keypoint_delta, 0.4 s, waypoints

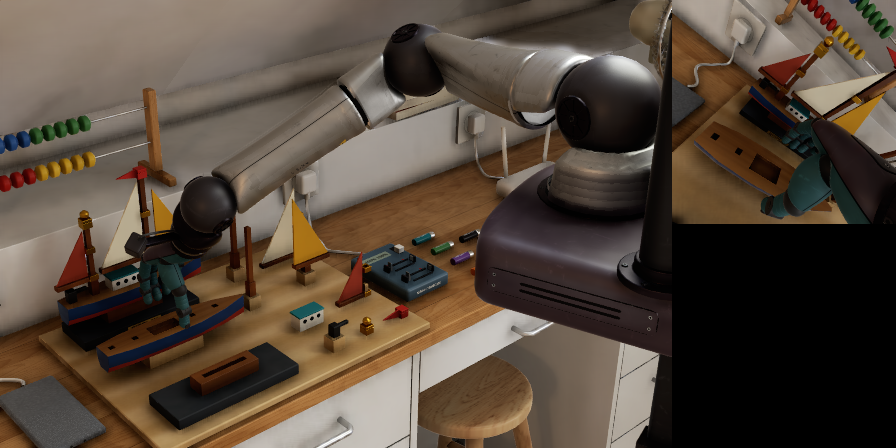R -261 797 1324, 0 100 0, -64 0 76, 79, tips 15 0 124, 21 93 125, 4 94 125, -12 95 122, -27 95 107. Base. Camera 891, 0 45 90, 100 1 0

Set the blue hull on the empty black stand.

R498523494494499509507499493t500507500i500494500m500495500r500494500l500496502 B500500500
